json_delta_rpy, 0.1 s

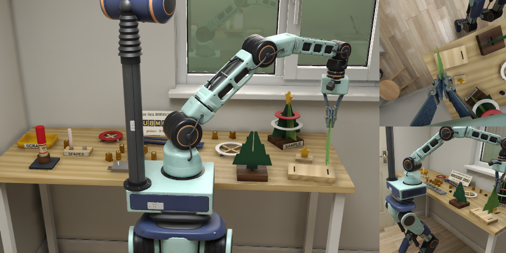R 330 -546 1030, 1 0 -100, 14 99 0, 2. Base. Camera -1332 -130 1658, 93 7 -37, 7 -100 -1

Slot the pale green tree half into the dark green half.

{"arm": {"position": {"x": 0.6, "y": 16.7, "z": 15.5}, "rotation": {"roll": 0.0, "pitch": 0.0, "yaw": 0.5}, "grip": 0.00}}
